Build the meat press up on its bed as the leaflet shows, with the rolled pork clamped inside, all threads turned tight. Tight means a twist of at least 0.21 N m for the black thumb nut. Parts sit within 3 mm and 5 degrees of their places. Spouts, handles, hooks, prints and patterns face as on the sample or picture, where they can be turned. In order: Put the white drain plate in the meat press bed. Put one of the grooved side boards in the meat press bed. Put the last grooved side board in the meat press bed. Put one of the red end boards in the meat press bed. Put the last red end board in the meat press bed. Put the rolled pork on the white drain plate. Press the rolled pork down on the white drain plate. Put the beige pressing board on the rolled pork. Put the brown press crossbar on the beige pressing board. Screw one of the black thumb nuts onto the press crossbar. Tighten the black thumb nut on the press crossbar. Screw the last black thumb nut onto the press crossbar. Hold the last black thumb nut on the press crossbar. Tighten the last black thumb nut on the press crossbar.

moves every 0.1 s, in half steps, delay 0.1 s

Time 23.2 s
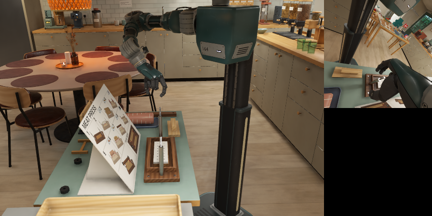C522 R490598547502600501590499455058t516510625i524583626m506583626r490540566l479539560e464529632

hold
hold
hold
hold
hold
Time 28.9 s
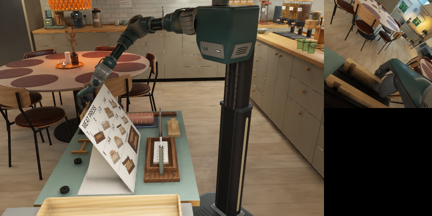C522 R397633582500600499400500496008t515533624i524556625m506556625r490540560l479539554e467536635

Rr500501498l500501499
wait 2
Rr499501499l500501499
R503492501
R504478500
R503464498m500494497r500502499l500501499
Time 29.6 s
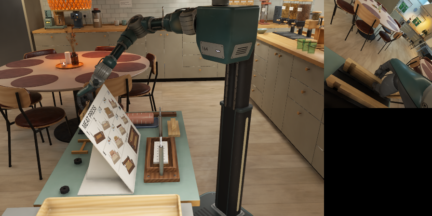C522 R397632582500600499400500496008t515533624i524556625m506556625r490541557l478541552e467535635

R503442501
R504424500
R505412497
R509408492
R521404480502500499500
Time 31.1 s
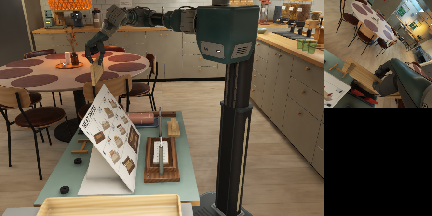C522 R424565556499600504400499496008t515533624i524556625m506556625r490543556l478542551e468524636

R582494416504500500500
R583526418504500500500
R582556420503500498500
R577572424504500500500e457512397
R576580425
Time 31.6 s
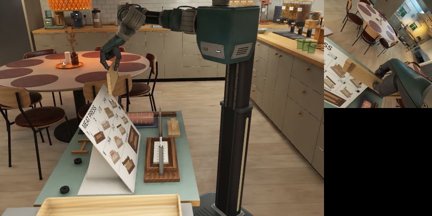C522 R448569533500600507400500496008t515533624i524556625m506556625r490543556l478542551e455519614

R577580426503500501500e471528381
R577580426502500499500e482506372
R577580426503500498500e493490363
R575580427e504496363
R573580428503500501500e515528368
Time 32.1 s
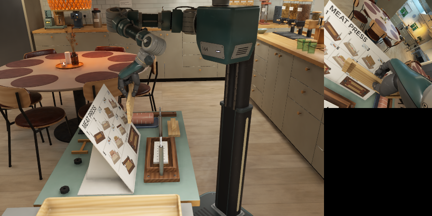C522 R468591513500599511400501496008t515533624i524556625m506556625r490543556l478542551e448522579

R573580431503500501500
R572578434503500501500e532564393
R565574441e537558408
R547560454502500499500e533544435
R531544471i499495498m499493496
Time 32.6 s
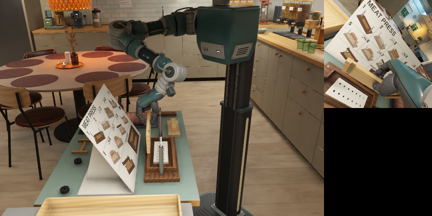C522 R486612496500599513400500496008t515533624i524556625m506556625r490543556l478542551e456535547

R516524488
R507510496
hold
hold
hold
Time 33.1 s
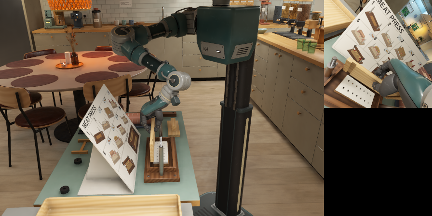C522 R489617493500599514400501497007t515533624i524556625m505555624r490543556l478542551e459540542

R502502499
R500506500500498500500
R500512500
R500518500499496498500
R500518500
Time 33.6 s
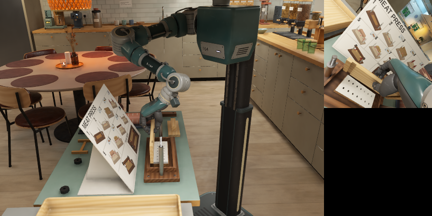C522 R488619493501599513400501495007t515533624i524556625m505555624r490543556l478542551e459540542

R500516500
R502514499497500499500
R501510497
R499508498496500500500
R500508500496502500500
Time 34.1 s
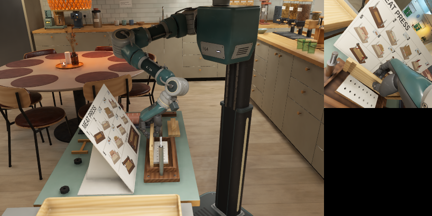C522 R487624493501599511400502494007t515533624i524556625m505555624r490543556l478542551e459543544

R501510502496502500500
R502512503496500500500
R503512505493500500500
R501510506491500501500
R503510508491500501500
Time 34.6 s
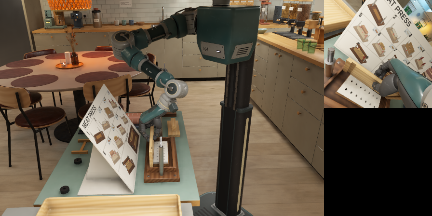C522 R487627494502600506400502495007t515533624i524556625m505555624r490543556l478542551e459545545

R503510508490498499500t500512497e496500512
R501510506493498500500
R502510503494500501500
R504508502
R503504501
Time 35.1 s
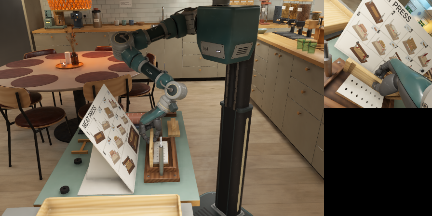C522 R487630495501600499400501494008t515533624i524556625m505555624r490543556l478542551e458546548

R500502500
hold
hold
Rt500509497i499496499m500495498
R502498499t500503499i500499499m500498499
Rt500499500i500501500m500501500
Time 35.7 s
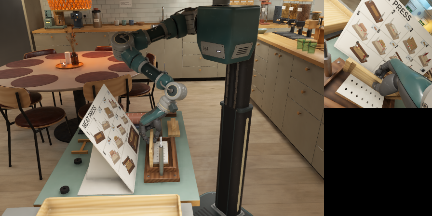C522 R487630495501600499400501494008t515533624i523556625m505556624r490543556l478542551e458547549

R504496500t500499500i500501500m500501500
R504494500t500498500i500502500m500502500
R502488499t500498500i500503500m500502500
R502476499t500495500i500507500m500507500r500499501l500499501
R503460501t500490500i500513500m500513500r500499502
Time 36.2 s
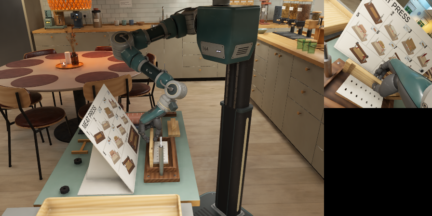C522 R487628495501600499400501494014t515530624i524559625m505558624r490543556l478542551e457546549

R502440503t500486500i500517500m500518501r500498506l501498505e488462507
R495426508t500484500i500518500m501519501r500499504l501499504e481450519
R481422526t500489500r500497504l501498504e476446541
R465424543r500498503l501498503e472444565
R449430565r500499503e471440593
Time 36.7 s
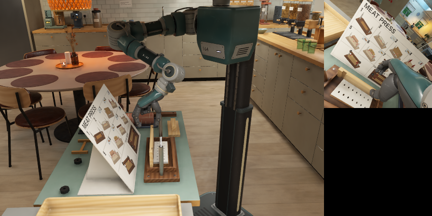C522 R484611499501600499400501494054t515512624i524581625m506581625r490540562l479539556e454536553

R437436577r500500502l500500502
R431438586500502500500r500500502
R430438588r500501502e499448646
R430438588l500501501e514448651
R431440586
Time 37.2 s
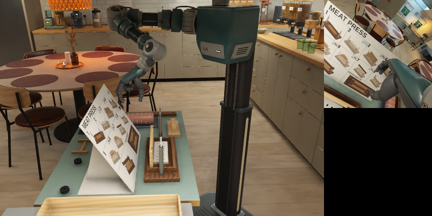C522 R465594521501600498400501495056t515511624i524582625m506582625r490539565l479538558e448521586

R429442587
R427446588l500500501
R427462590501502502500
R427482590
R427512588
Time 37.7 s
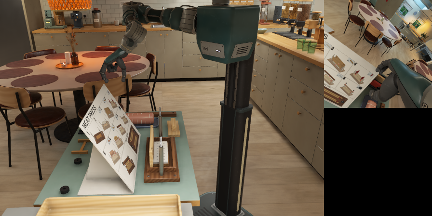C522 R444581545501600499400501495056t515511624i524582625m506582625r490540566l478539560e461517625

R426538586
R429556587
R431564586501502502500
R434568583
R437570580
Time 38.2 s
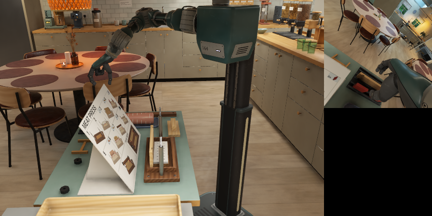C522 R424593568500600499400500496056t515511624i524582625m506582625r490540566l478539560e476526645

R444566568
R457564553
R475560532
R489556516501502502500
R499554506
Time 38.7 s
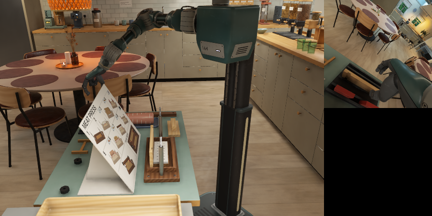C522 R411611582500600499400500496056t515511624i524582625m506582625r490540566l478539560e479528647

R502550499
R504544500
R504534500
R502518499
R502506499
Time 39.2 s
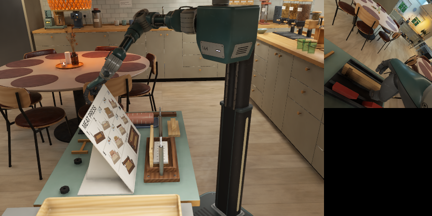C522 R411623582500600499400500497056t515511624i524582625m506582625r490540566l478539560e474529643

hold
R504500500
hold
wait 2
R502510499t500506500i500494500m500494500
R503522501t500512500i500489500m500489500
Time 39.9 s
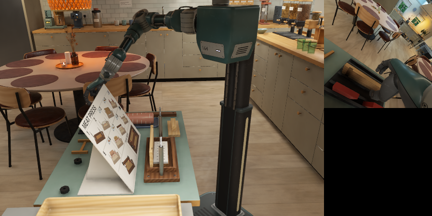C522 R411624582500600499400500497056t515511624i524582625m506582625r490540566l478539560e474529643

R503532501t500512500i500488500m500488500
R503534498t500511500i500488500m500488500
R503528498t500510500i500489500m500488500
R503518498t500510500i500489500m500488500
R503508501t500510500i500495500m500494500e499508498
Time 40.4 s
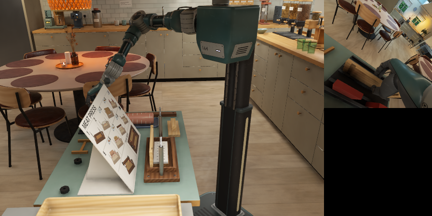C522 R411632582500600499400500497025t515526624i524566625m506566626r490540566l478539560e471531639

Rt500504500i500495500m500495500e505510504
Rt500504500
Rt500502499i500498500m500497499
Rt501508498i499497499m499496498r500500498l501500498
Rt501513496i499495498m499494497r500500497
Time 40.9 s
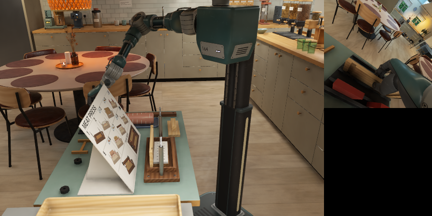C522 R411633582500600499400500497010t515533625i524558626m507558626r490540566l478539560e471532639

Rt501513496l501500497
Rt501514496i499493498m500492497r500500497l501500497
Rr500500497
Rl500500498
Rt501513495r500500497l500500498
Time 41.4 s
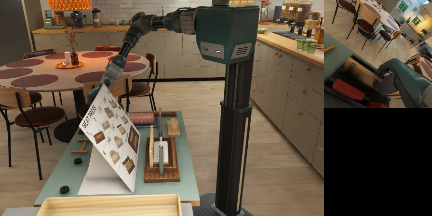C522 R411633582500600499400500497007t515535624i524558625m506558625r490540562l479539556e471532639

R502496499
R502492499r500500497l500501498
R503480501
R504466500
R505446497500498500500r499501499l500501498
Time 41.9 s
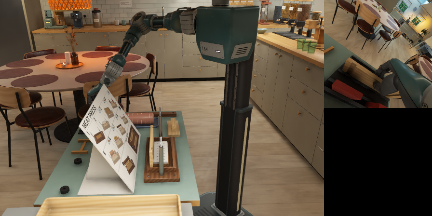C522 R411631582500600499400500497007t515535624i524557625m507557626r491540558l479540553e471532640

R505428497
R511412495500494500500
R518404491500488500500r500501499l500501499
R533396484500478500500
R545392477502468499500
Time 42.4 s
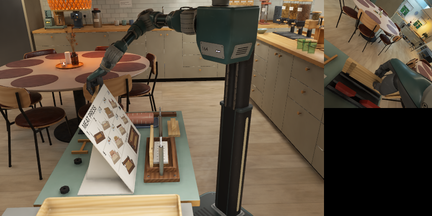C522 R413609581500600499400500490007t515535624i524557625m507557626r490541557l478541551e480529648

R553390472503462501500r500502499
R558392468503456501500e549504529
R565400464503450501500e543510523
R571412458500444500500
R576430452500438500500
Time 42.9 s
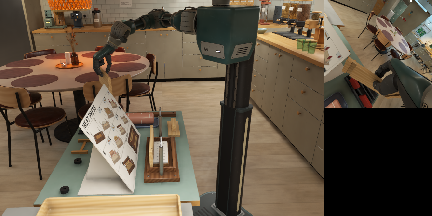C522 R429581574498600502412499452007t515535624i524557625m507557626r490543556l478542551e492529656

R580448448503434501500
R583458444503432501500
R583464441501432502500
R580466439501432502500
R579468437501430502500
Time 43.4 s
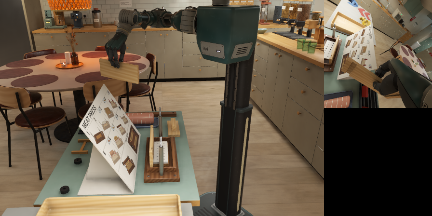C522 R450568560495600502456499410007t515535624i524557625m507557626r490543556l478542551e494528657

R577476435501430502500
R576486434499430503500
R575502432499430503500
R573518431498430501500
R569530429498432501500
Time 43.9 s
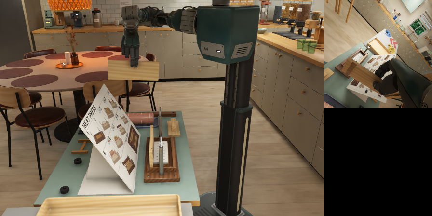C522 R470565543492600498520500402007t515535624i524557625m507557626r490543556l478542551e481525649

R569538429499432503500
R568540427499430503500e424484408
R565540427498432501500
R563540423497432502500
R561546424497432502500
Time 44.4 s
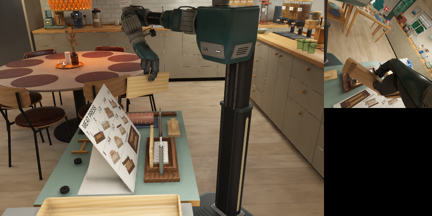C522 R487576524493599493575500433007t515535624i524557625m507557626r490543556l478542551e460522624

R556556427497436502500
R551568431497442502500e468536374
R545586439498448501500e480542385
R537600449498456501500e492554401
R528606459497464499500e503564418
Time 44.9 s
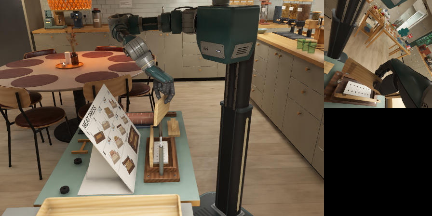C522 R501595505498599488598500482007t515535624i524557625m507557626r490543556l478542551e448530589

R523598465497472499500e510562433
R517580475498480501500e512550450
R512556485498486501500e510536470
R507530493e505516485
R503512498e502508496
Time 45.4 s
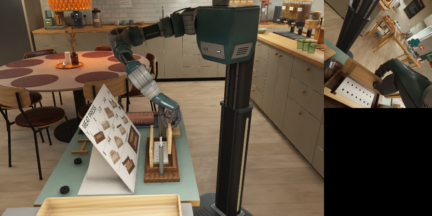C522 R506616498501599486600499503007t515535624i524557625m507557626r490543556l478542551e451544572

Re500500500
hold
hold
hold
R503502501
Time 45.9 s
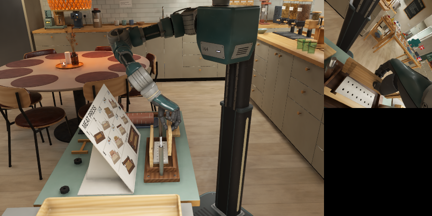C522 R506617498501599486600499503007t515535624i524557625m507557626r490543556l478542551e451545571

R503506501499500498500
R503512501498500497500
R502518499499498494500
R502520499
R503516501499500498500
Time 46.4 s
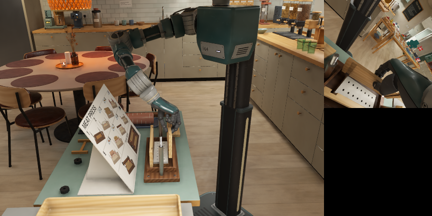C522 R506621498505599485600496504007t515535624i524557625m507557626r490543556l478542551e451547572

R506512501
R507510503503500501500t501512496i499493497m499492495
R506508501
R506510499504502500500
R503510498504502500500
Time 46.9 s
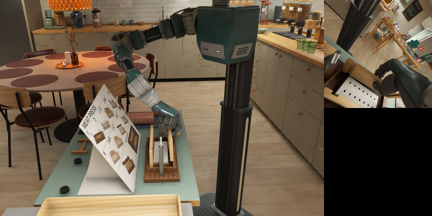C522 R506624498505599486600496504007t515535624i524557625m506557625r490543556l478542551e452550572

R502510496506500501500
R501512494507500500500
R503512493509500499500
R505510492510500501500t501513496i498495498m500493497
R505510492510500501500
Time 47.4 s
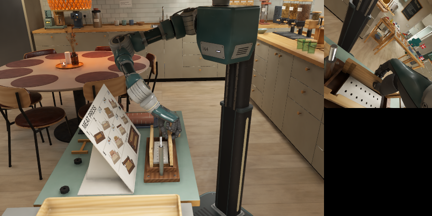C522 R506627497505600493600495503007t515534624i524557625m506557625r490543556l478542551e453552568

R503510493507498500500
R501512494504498500500
R501512494503500501500
R500510496
R502502499
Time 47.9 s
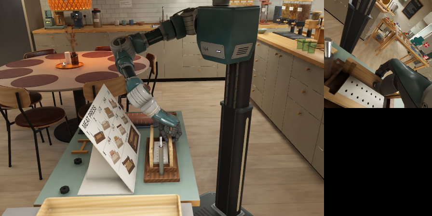C522 R506630496505600499600495503007t515535624i523557625m507557625r490543556l478542551e455553563

hold
R503498501
hold
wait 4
R503500501
hold
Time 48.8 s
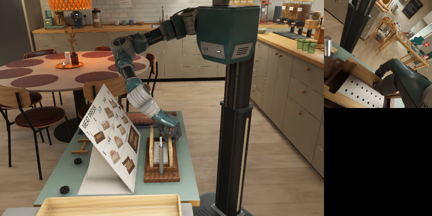C522 R506630496505600498600495503007t515535624i523557625m507557625r490543556l478542551e455553563

R503500501
hold
R503500501
Rt500510497i500496499m499495498
Rt500503499i500499499m500498499
R503498501t500499500i500501500m500501500
Rt500499500i500501500m500501500
R502496499t500498500i500502500m500502500
R502494499t500498500i500503500m500503500
R502490499t500495500i500506500m500507500r500499501l500499501
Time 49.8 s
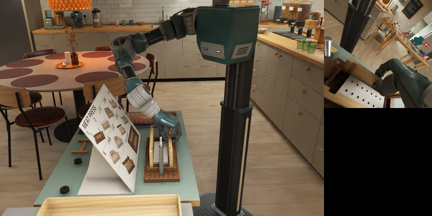C522 R506630496505600498600495503011t514532624i523559625m507559625r490543556l478542551e455553563

R502480499t501489500i500512501m500512500r500499502e494484499
R503464501t501485500i500516501m500516500r500498506l500499504
R503446505t501483500i500517500m500517500r500499504l501499504
R501434513t500489500r500499503l501499506
R493434535501500502500r500498503
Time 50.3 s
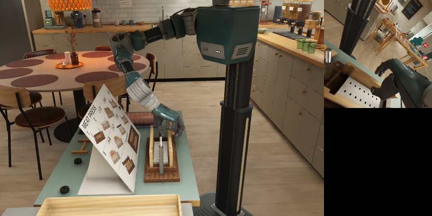C522 R506622496505600498600495503043t515518624i523576626m507576625r490541560l478540554e453549565

R487438558t500498500r500498503l500499504e481452561
R478444582499500503500i501501500r500499503l500500502
R469452597500500504500
R461462604r500501502
R454472604502500503500e511470616
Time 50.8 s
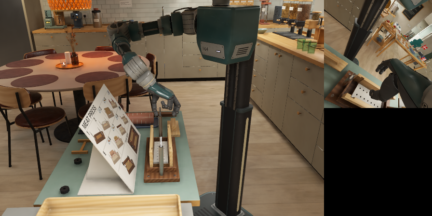C522 R500607514502600498600498503056t515511624i524582625m507582625r490539564l478539559e449537584

R444486603503500505500e520472615
R436500598501500506500e529482607
R428514592e533490595
R419522586503500505500
R411528577503500505500
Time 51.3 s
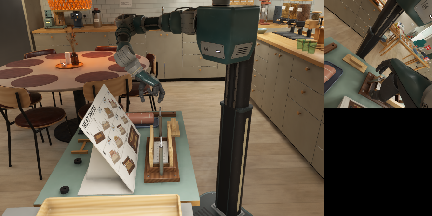C522 R486604539498600498600502503056t515511624i524582625m507582625r490540566l479539559e455532614

R404532569501500506500
R399534561501500506500
R395532551501500506500
R392530542501500506500e495500492
R389532534501500506500
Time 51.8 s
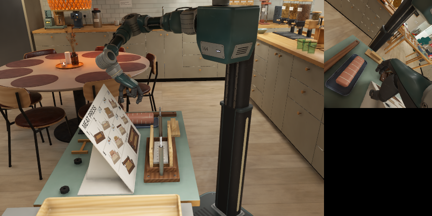C522 R456613559494600499600506502056t515511624i524582625m507582625r490540566l479539559e460532625

R393530524501498506500
R403530518
R425526512500500504500
R452522506
R478512502
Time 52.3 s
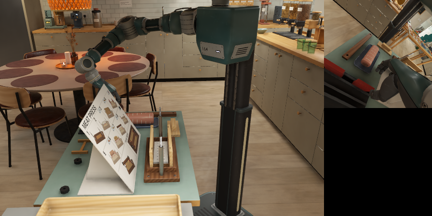C522 R431620565491600499600509503056t515511624i524582625m507582625r490540566l479539559e456535616

R493506500
hold
R502500499501500502500
hold
hold
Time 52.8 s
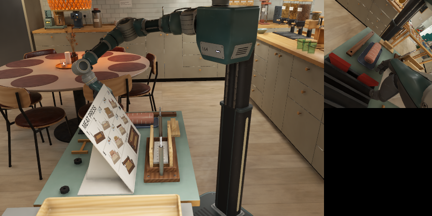C522 R425623566490600499599510503056t515511624i524582625m507582625r490540566l479539559e455537614

R503510498t500503500i500497500m500497500
R504522500t500509500i500491500m500492500
R504534500501500502500t500512500i500488500m500488500
R503538498t500511500i500488500m500488500e497514483
R503530498t500510500i500488500m500488500e497510483
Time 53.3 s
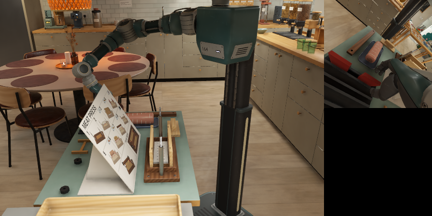C522 R426628565490599499599510503041t515518624i524574625m507575625r490540566l479539559e455539613

R503518501t500510500i500489500m500488500
R503508501t500510500i500490500m500490500
Rt500509500i499495500m500494500
Rt500503500i499497500m500497500
hold
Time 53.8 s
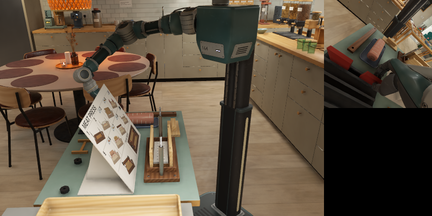C522 R426633565489599500599511503011t515533625i524559625m507559626r490540566l479539559e454540610

Rt500504498i500496499m499496498
Rt501511496i499495498m499494497r500500497l500500498
Rt501514495i499494497m499493496l501500497
Ri499494498m500494497
Rm500493497r500500497l501501498
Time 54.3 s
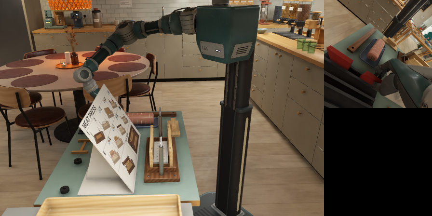C522 R426633565489599500599511503008t515534624i523558625m506557625r490540563l479539558e454540611

Rl500500498
Rr500500497l500500498
Rr500500497l500500498
hold
Rr500501498l500501498
